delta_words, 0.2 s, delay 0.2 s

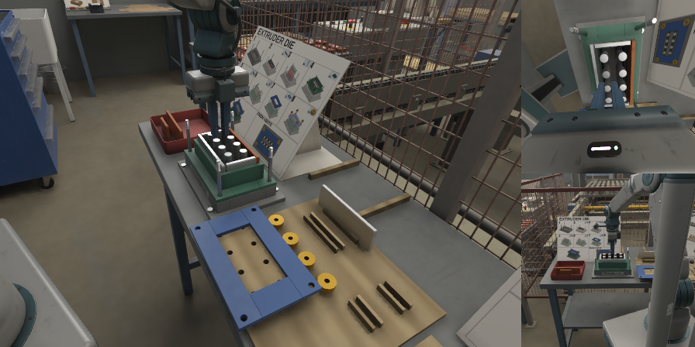R -75 296 578, -1 100 0, 88 1 47, 12. Base. Camera 427, 2 57 82, 100 -3 0

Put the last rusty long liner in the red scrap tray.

R right 45 down 9 away 24 tipaway 0 B500500500
